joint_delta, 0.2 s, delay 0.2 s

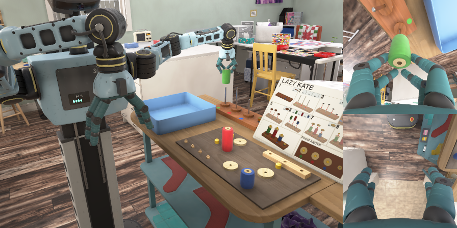R joints 120 13 -101 68 118 -98 -36, 508 -43 1154, 0 0 -100, 0 100 0, 112, tips 19 -66 131, 19 66 131, -19 66 131, -19 -66 131. L joints 80 131 -77 60 75 -91 -20, -64 800 1060, -25 21 -95, -63 -78 0, 37, tips 18 26 130, 19 -27 131, -19 -11 127, -19 10 126. Torso joints 703. Base. Camera 1049 -229 1408, -80 48 -37, 53 85 -5

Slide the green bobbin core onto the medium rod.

L507493481480492517498485t500488497i500518495m500501500r500500500 B500500500
